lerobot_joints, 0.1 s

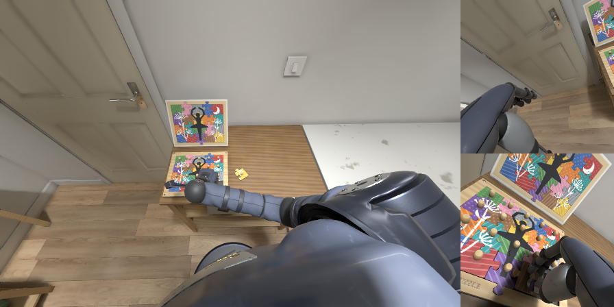R joints 14 11 -53 103 -22 -98 82, 441 -68 39, 4 -1 -100, 84 -55 4, 7, tips 15 36 124, 23 57 126, 6 60 125, -10 40 65, -21 39 58. L joints 48 117 -36 143 89 -55 42, 351 356 386, 0 0 -100, -100 0 0, 96, tips 15 12 123, 21 -106 124, 4 -106 125, -13 -107 122, -28 -104 102. Torso joints 796. Base. Head -26 54. Camera 116 -32 698, 53 -26 -81, -44 -90 0
{"right_j1.pos": 13.6, "right_j2.pos": 10.9, "right_j3.pos": -52.8, "right_j4.pos": 103.5, "right_j5.pos": -21.7, "right_j6.pos": -98.3, "right_j7.pos": 81.7, "right_grip.pos": 7, "right_thumb_x.pos": 15.0, "right_thumb_y.pos": 36.4, "right_thumb_z.pos": 124.4, "right_index_x.pos": 23.3, "right_index_y.pos": 57.2, "right_index_z.pos": 125.9, "right_middle_x.pos": 6.2, "right_middle_y.pos": 59.7, "right_middle_z.pos": 125.3, "right_ring_x.pos": -9.6, "right_ring_y.pos": 40.0, "right_ring_z.pos": 64.7, "right_little_x.pos": -21.3, "right_little_y.pos": 39.4, "right_little_z.pos": 58.4, "left_j1.pos": 48.1, "left_j2.pos": 117.0, "left_j3.pos": -36.3, "left_j4.pos": 142.6, "left_j5.pos": 88.8, "left_j6.pos": -55.0, "left_j7.pos": 41.7, "left_grip.pos": 100, "left_thumb_x.pos": 15.0, "left_thumb_y.pos": 12.0, "left_thumb_z.pos": 123.1, "left_index_x.pos": 21.1, "left_index_y.pos": -105.7, "left_index_z.pos": 124.2, "left_middle_x.pos": 4.0, "left_middle_y.pos": -106.2, "left_middle_z.pos": 125.3, "left_ring_x.pos": -12.5, "left_ring_y.pos": -106.9, "left_ring_z.pos": 121.5, "left_little_x.pos": -28.1, "left_little_y.pos": -104.4, "left_little_z.pos": 102.2, "t1.pos": 795.8, "forward.pos": 0.0, "left.pos": 0.0, "turn_left.pos": 0.0, "pan.pos": -25.9, "tilt.pos": 54.0}

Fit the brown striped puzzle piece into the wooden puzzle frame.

{"right_j1.pos": 13.4, "right_j2.pos": 11.1, "right_j3.pos": -53.1, "right_j4.pos": 103.3, "right_j5.pos": -22.3, "right_j6.pos": -97.9, "right_j7.pos": 82.1, "right_grip.pos": 5, "right_thumb_x.pos": 15.0, "right_thumb_y.pos": 38.0, "right_thumb_z.pos": 124.0, "right_index_x.pos": 23.8, "right_index_y.pos": 56.6, "right_index_z.pos": 124.8, "right_middle_x.pos": 6.2, "right_middle_y.pos": 58.6, "right_middle_z.pos": 124.9, "right_ring_x.pos": -9.8, "right_ring_y.pos": 40.3, "right_ring_z.pos": 64.8, "right_little_x.pos": -21.1, "right_little_y.pos": 39.4, "right_little_z.pos": 58.3, "left_j1.pos": 48.1, "left_j2.pos": 117.0, "left_j3.pos": -36.3, "left_j4.pos": 142.6, "left_j5.pos": 88.8, "left_j6.pos": -54.9, "left_j7.pos": 41.7, "left_grip.pos": 100, "left_thumb_x.pos": 15.0, "left_thumb_y.pos": 12.0, "left_thumb_z.pos": 123.1, "left_index_x.pos": 21.1, "left_index_y.pos": -105.6, "left_index_z.pos": 124.2, "left_middle_x.pos": 4.0, "left_middle_y.pos": -106.2, "left_middle_z.pos": 125.3, "left_ring_x.pos": -12.6, "left_ring_y.pos": -106.9, "left_ring_z.pos": 121.5, "left_little_x.pos": -28.1, "left_little_y.pos": -104.4, "left_little_z.pos": 102.2, "t1.pos": 795.8, "forward.pos": 0.0, "left.pos": -0.1, "turn_left.pos": 0.0, "pan.pos": -25.8, "tilt.pos": 54.0}
